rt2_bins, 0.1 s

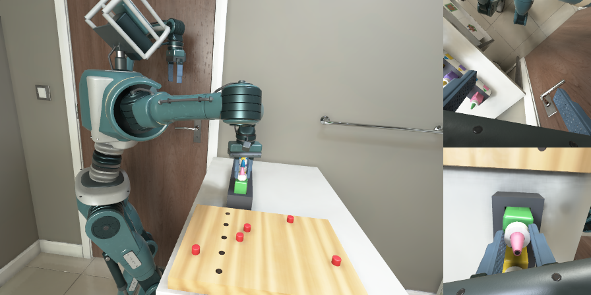R 390 -260 126, 0 0 -100, -95 31 0, 33. L 266 147 427, 0 0 -100, 0 100 0, 110. Base. Camera -86 -946 479, 47 83 -29, 88 -47 7

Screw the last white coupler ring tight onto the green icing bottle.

0 128 128 128 128 128 128 155 128 128 128 128 128 128 0 128 128 128
